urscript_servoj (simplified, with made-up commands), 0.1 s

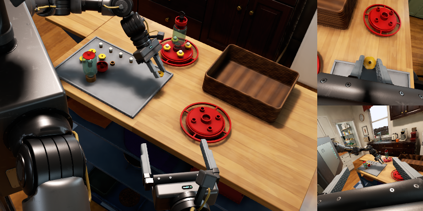R joints -18 56 62 142 -49 47 -85, 301 -304 1377, 30 95 -7, 95 -30 -1, 110. L joints 46 47 -52 86 -57 -4 -131, 584 267 988, 31 -56 -77, -87 -50 1, 30. Torso joints 911. Camera 40 -660 1985, 34 57 -74, 89 -44 7
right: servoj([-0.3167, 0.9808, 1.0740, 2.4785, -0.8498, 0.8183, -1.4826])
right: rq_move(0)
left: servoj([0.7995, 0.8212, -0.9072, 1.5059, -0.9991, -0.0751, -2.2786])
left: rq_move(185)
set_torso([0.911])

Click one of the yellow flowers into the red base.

right: servoj([-0.3172, 0.9798, 1.0754, 2.4785, -0.8501, 0.8197, -1.4826])
left: servoj([0.8517, 0.6740, -0.9390, 1.4469, -0.9809, -0.1947, -2.2050])
left: rq_move(252)
